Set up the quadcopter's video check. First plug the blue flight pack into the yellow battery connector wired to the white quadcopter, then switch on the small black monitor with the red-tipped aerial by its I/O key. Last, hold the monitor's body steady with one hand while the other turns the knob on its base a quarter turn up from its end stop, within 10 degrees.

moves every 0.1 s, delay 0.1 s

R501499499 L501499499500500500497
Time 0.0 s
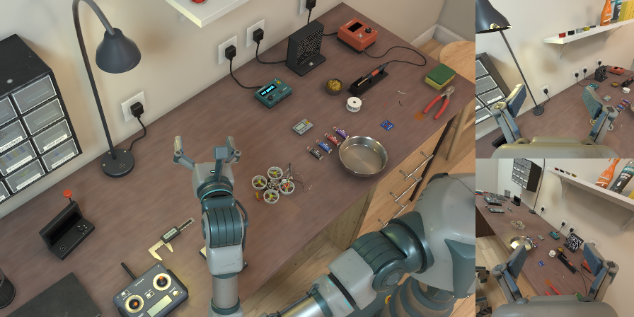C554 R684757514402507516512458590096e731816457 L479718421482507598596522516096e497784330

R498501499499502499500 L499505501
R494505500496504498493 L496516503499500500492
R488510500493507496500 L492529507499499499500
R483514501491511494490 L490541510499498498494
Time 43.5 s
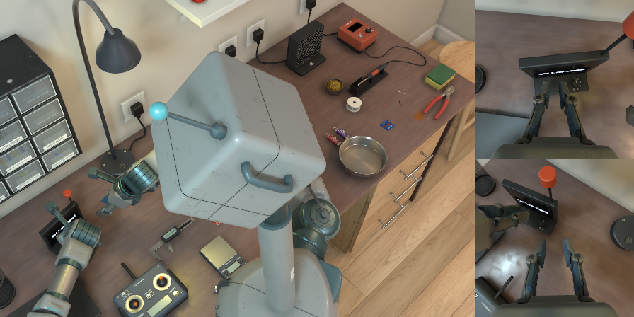C554 R406817443438578504510502600032e508743473 L382826425451577541566502575018e402772325

R498501508500484506504e512513507 L511496506504482505500e511502526
R498501508499484507500e513518508 L509497507503482505500
R497502508499484507500e509517506 L508496507502483504500
R495500507499485507500 L506498507501482502500
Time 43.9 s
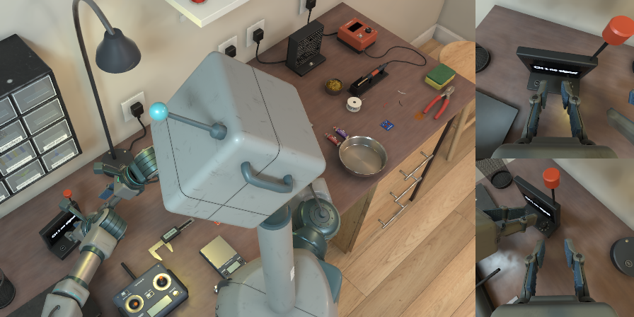C554 R405819447432572487485503599036e514749476 L387824429436571531544501590024e407772336

R494500506499485507500 L504500507501482501500
R493500506498485508500 L502501507501482501500
R493501504497485508500 L501501507500482501500
R492500503497485508500 L502501508500482500500
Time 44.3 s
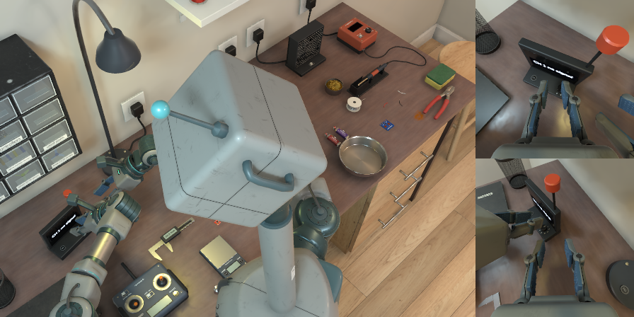C554 R402820450429564469463503593036e516761478 L388825432429570513518500598024e417775349

R491499502497485508500 L502501507500482500500
R490499501496485508500 L502500505500485500500
R489499501495485508500 L501499503500490500500
R488499500495486508500 L501499500500495501500
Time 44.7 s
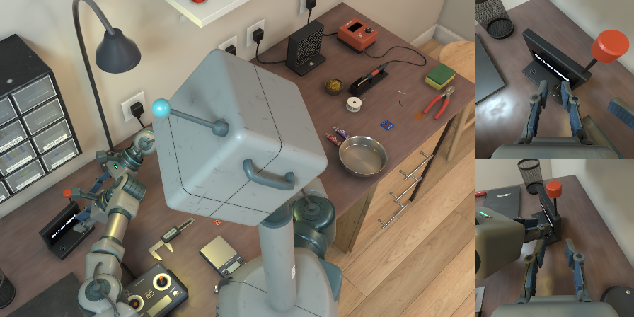C554 R397820452432553449442504582036e513776475 L388826436429570495493500600024e429776360

R488498500495486508500
R487498500495485508500
R488499500495486507500 L500498498
R491499499496489506500
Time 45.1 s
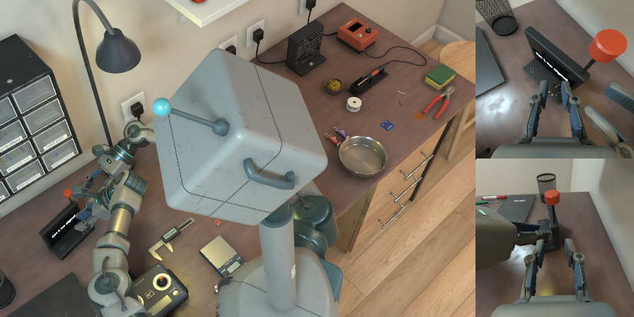C554 R392820453440540431425502566036e499784467 L388826436428569493490500600024e429776360

R494498499498492505500
R498497498499496502500
hold
hold
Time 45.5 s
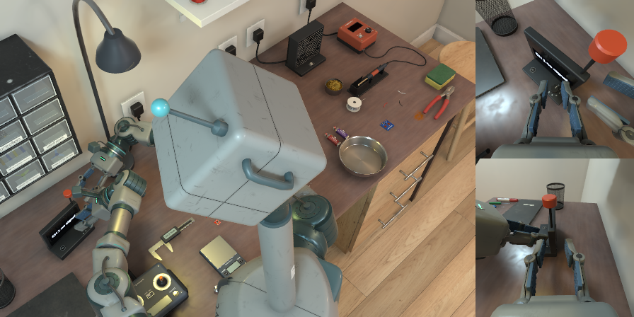C554 R389820454445534424419501558036e492785462 L388826436428569493490500600024e430776360

hold
hold
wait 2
R502498497
hold
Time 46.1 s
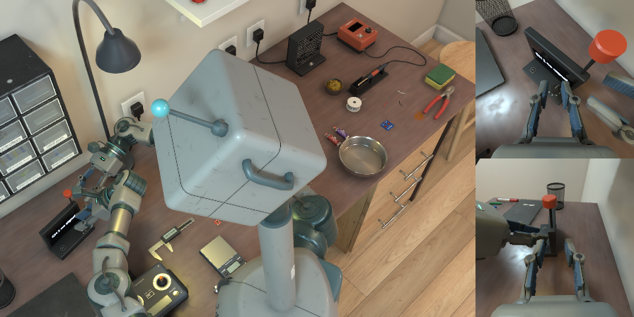C554 R389820454445534424419501559036e492785462 L388826436428569493490500600024e430776361

hold
hold
R499498494 L499501498
R497499490 L498504498
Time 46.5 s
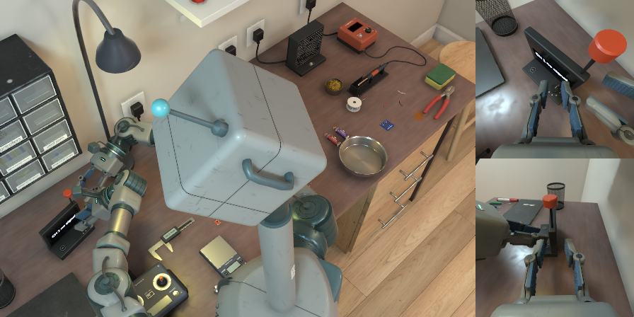C554 R389820453445534424419500559036e492785462 L388827436428569493490500600024e430776361

R495501487500499501500 L498506499501499499500
R493502485 L499507499
R493502485 L500508498
R495501487501499500500 L500506498
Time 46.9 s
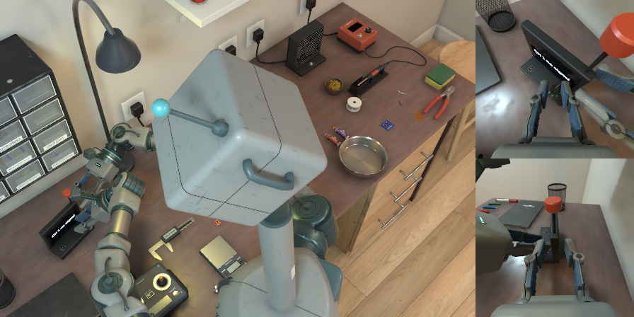C554 R386822448445534423419500558035e489786460 L387831436429570492489500599024e431778361

R497500489 L501504499
R497499491500500500500 L502503500
R499499494
hold
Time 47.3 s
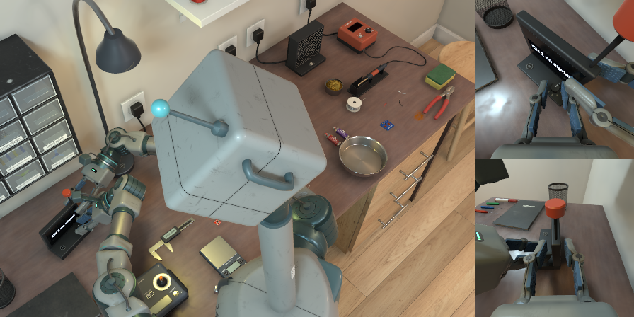C554 R384823445446534423418500557036e488787459 L387833437429570493490500599024e432779362

hold
R502498498500500500476
hold
hold
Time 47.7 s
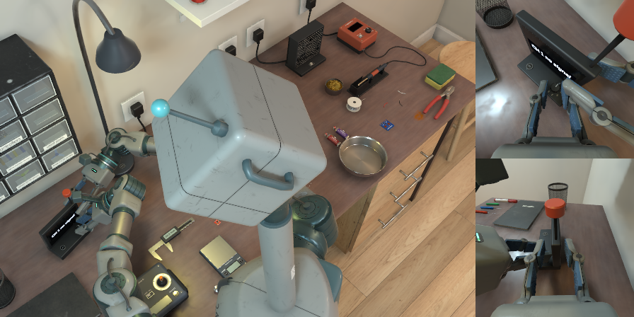C554 R384823445446534423418500557025e488787459 L387833437429570493490500599024e432779362

hold
hold
L500498497500500500490
R501498497500500500495
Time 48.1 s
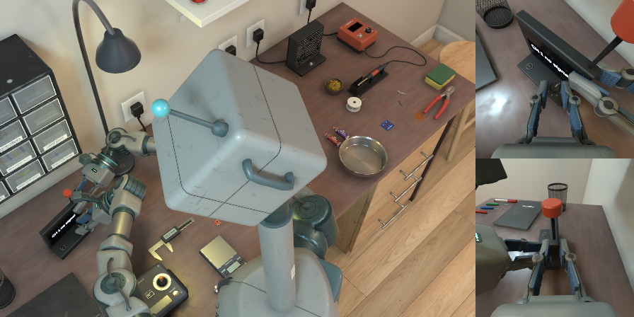C554 R384823445446534423418500558016e488787459 L387833437429570493490500599023e432779362

R501498497501500500504
R502498498 L500498498500500501494
hold
L500498498500500500500
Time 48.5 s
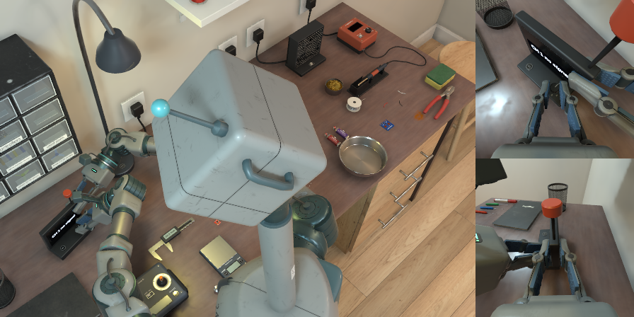C554 R384823445445534423418500558016e488787459 L387833436429570493490500599017e432779362

hold
hold
L500498497500504500500
L500498497500508500500
L500498497500513500500
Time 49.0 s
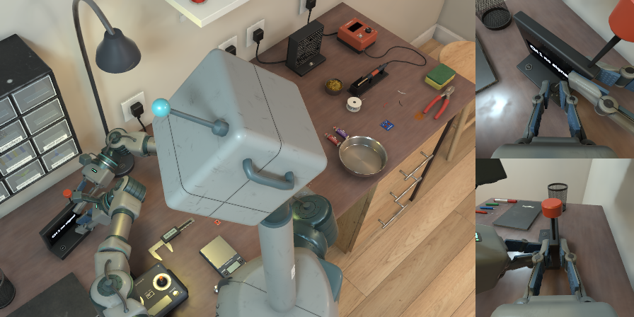C554 R384823445446534423418500558016e488787459 L387833436428570497496500600017e429779359

L500498497500516500500
L500498496501518500500
L500499497501518500500
L500499497500518500500
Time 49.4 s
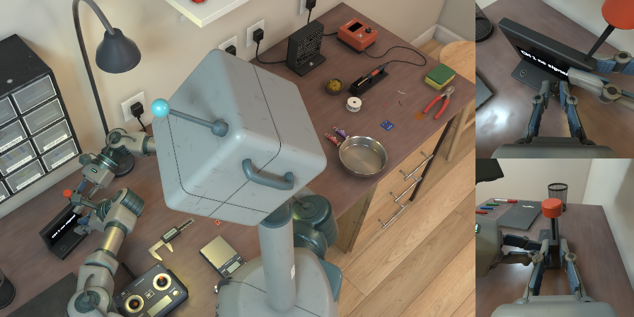C554 R384823445446534423418500558016e488787459 L387833436430570516522499598017e418778349

L500499497500518500500
L499499497500518500500
L499498497500518500500
L499498497500519500500
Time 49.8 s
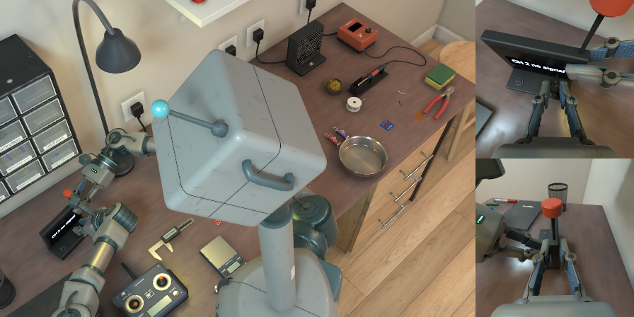C554 R384823445446534423418500558016e488787459 L387833435437570535548500588017e410777339

L499498497500519500500
L499498497500518500500
L499498498500518500500
L499498498500518500500
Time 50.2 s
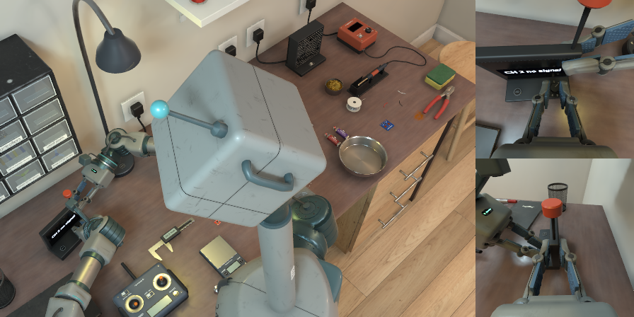C554 R384823445446534423418500558016e488787459 L387833435450570551571500571017e405776330

L499498498500518500500
L499498498501518500500e494495488
L499498498501518501500
L499499498500518501500
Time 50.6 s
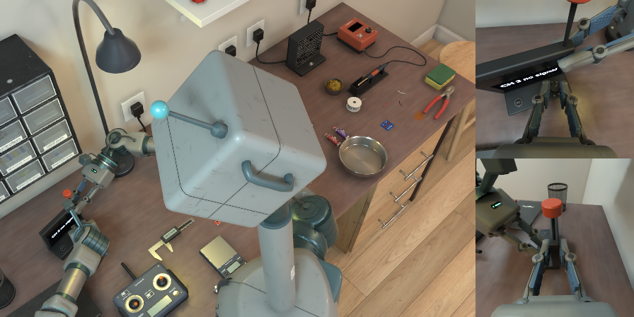C554 R384823445445534423418500558016e488787459 L386833434466570563588499548017e402773323

L499499498500518500500
L499499498500518500500
L499499497500518500500
L499499498500518501500
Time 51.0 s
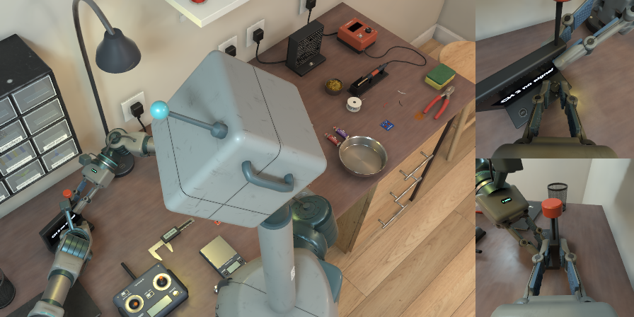C554 R384823445445534423419500558016e488787459 L386833434485570570598499522017e400769320

L499499498500517501500
L499498498501514501500
L499498498501510501500
L500498498500505501500
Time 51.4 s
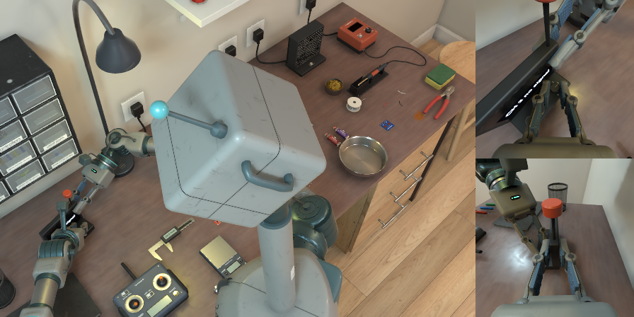C554 R384823445446534423418500558016e488787459 L385833434500569572600499500017e400772319

hold
hold
L500498499500500500510
L500498499500500500506
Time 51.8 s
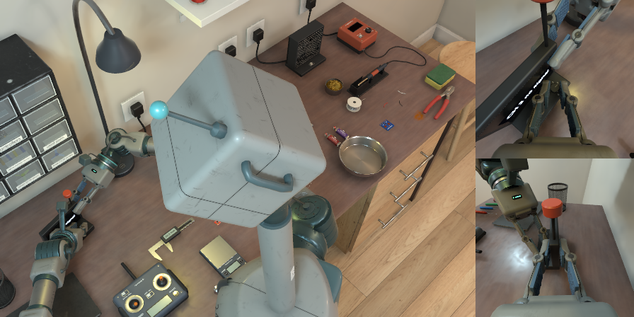C554 R384823445445534423419500558016e488787459 L385833434501570572600499499019e400773319

L500498498
hold
R502498498500499500522
hold
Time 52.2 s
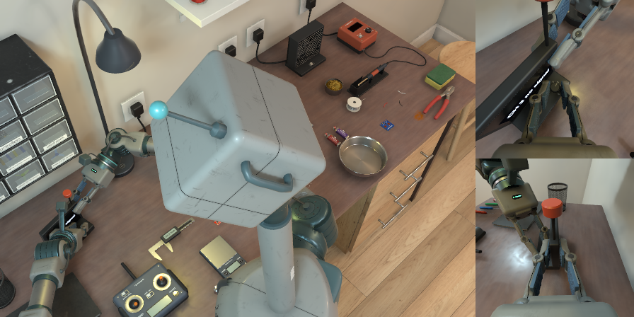C554 R384823445446534423418500558018e488787459 L385833434501570572600499499022e400773319

hold
hold
hold
L501496499
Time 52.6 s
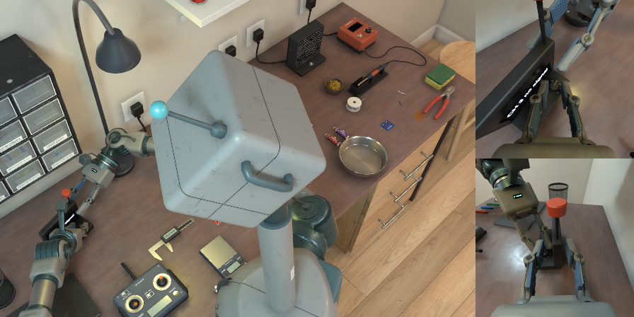C554 R384823445446534423418500557038e488787459 L385833434501570572600500499023e400773319

R502498499 L501492499
R504497503 L502487498
R508496507 L503484496500500500505
R512495511 L505482491e497487493
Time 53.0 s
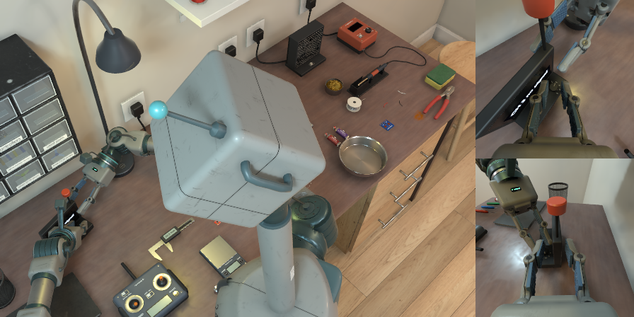C554 R386822447446534423418500557038e489787459 L385828434501570572600500499025e399770318

R517494513500501500513 L507480486
R523494508 L510478480
R528495503500500500531 L512477475500500500512
R533495497e534499520 L515476472
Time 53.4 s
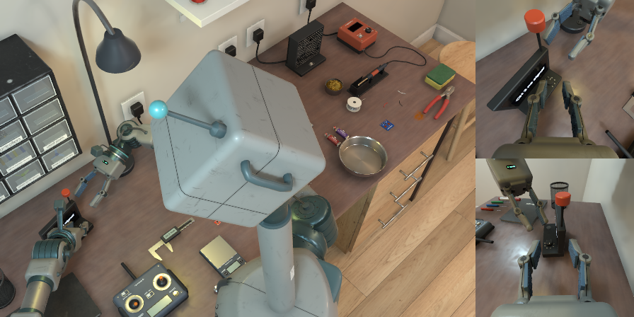C554 R395821452445534424419500558061e500787467 L389819426500569572600500500036e397761309

R536494492500499500519 L517476472499501500531
R532495492 L519477472
R523496494 L521477473500500499532
R512497495 L518482478500500499500
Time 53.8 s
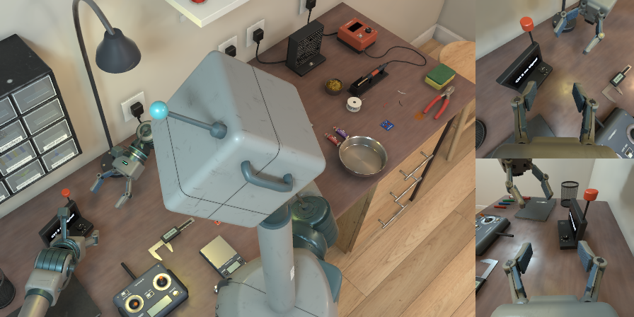C554 R408819449446534423418500558080e515785474 L397809414500569572600500500081e396753297

L512488484
L507493491
hold
L501499499
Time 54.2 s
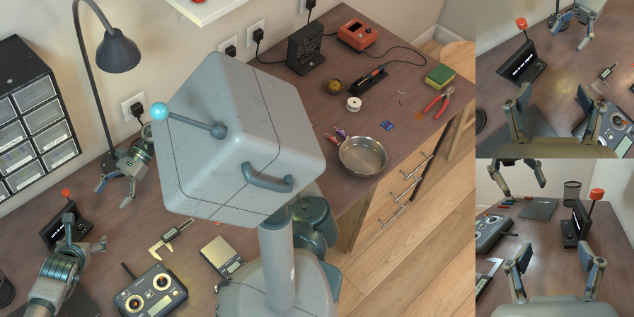C554 R409819449446534423418500557080e516785474 L400806410501569572600500499080e396751293

hold
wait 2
R500498499
hold
R500499499
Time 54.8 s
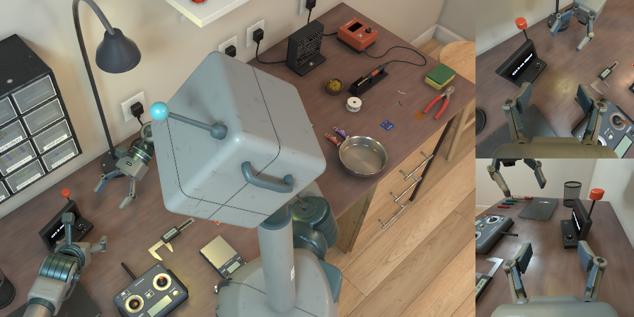C554 R408819449446534423418500557080e516785474 L400806410501570572600499499080e396751293

hold
hold
hold
R492497502500501500490 L499501502500496500497
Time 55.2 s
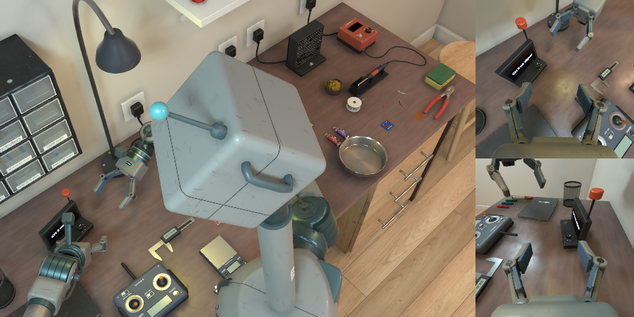C554 R408819449446534423418500557080e516786474 L400806410501570572600499499080e396751293

R482497505500501500469 L497504505500492500491e500499512
R471497509 L495508509500488501500e500501516
R464497510500501500471 L493509512500484501494e500507520
R465497505501502500500 L493510514500482500500e500512522
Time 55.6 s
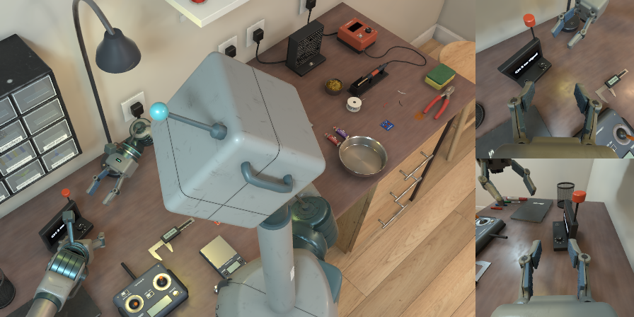C554 R396819453445533423419500558041e501785468 L398810414488570570599500517065e396752299

R472501498 L493510513500482500494e501515524
R479503491 L493510514500482501500e502515526
R485504485 L493509514501482501495e503515526
R490505484 L494510513501482501500
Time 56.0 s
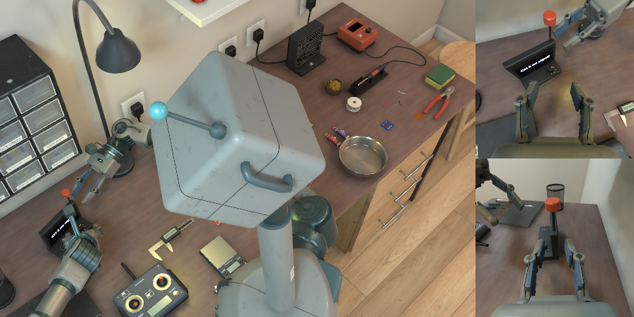C554 R386821450445534424419500559036e489785460 L394815421470570565591500542053e397758309

R493503487 L493509513500482501494
R495502490 L493509514500482500500
R498500493 L493510514500482500494
R500499496 L493510513500482501500
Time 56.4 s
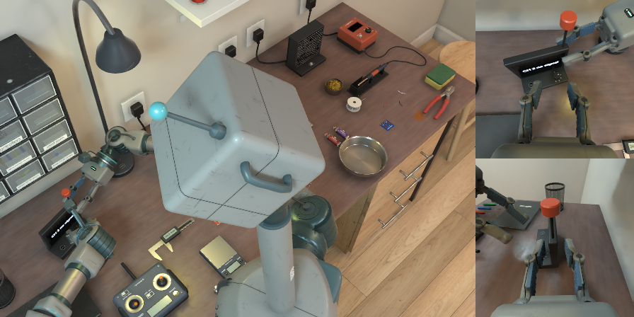C554 R383823447445534424419500559036e487786459 L391820427454570554576500565041e400763322

R501498498500500500476 L494510513500482501492
L494510513500482501500e516510534
L493510512500483501500
L495507509500486501500
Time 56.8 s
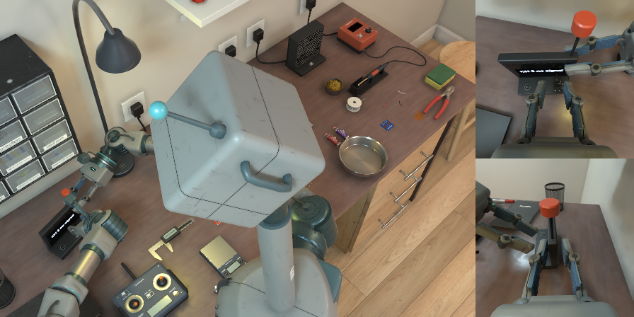C554 R383823447445534424419500559016e487786458 L387825434440570540556500583032e406768335

L497505506500490500500
L499501503500495500500
R502498497500500500494 L500500499
hold
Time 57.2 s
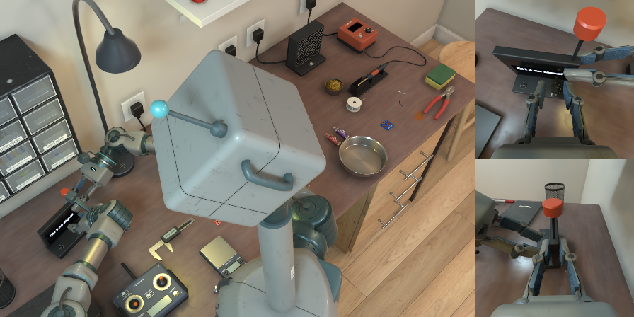C554 R383823447445534424419500559016e487786458 L386827436437570534548501588032e410769340

hold
hold
hold
L499503500501498500494
L498508500
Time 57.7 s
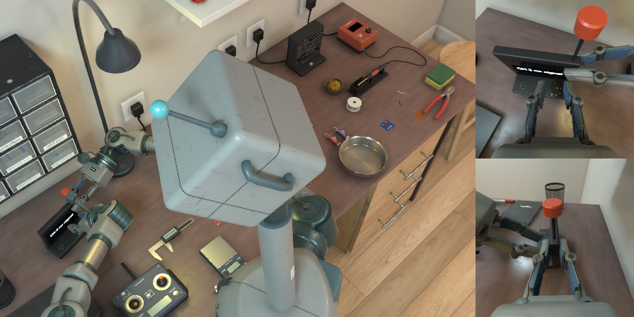C554 R383823446444534424419500559016e487786458 L386828436436569534547500588032e410770340

L499509500501499500500
L499507499
L500506499
L501505499
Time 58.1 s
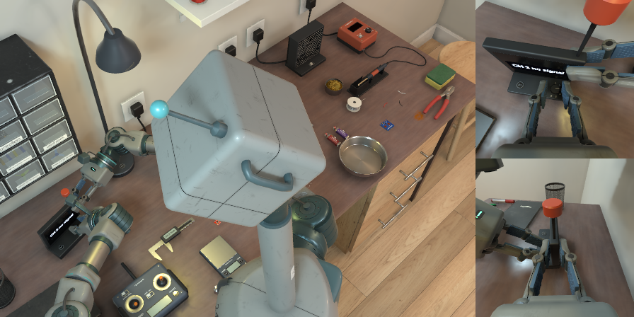C554 R383823446445534424419500559016e487786458 L385832436436569534546500589026e411773341

hold
hold
hold
L500498498500500500487
hold
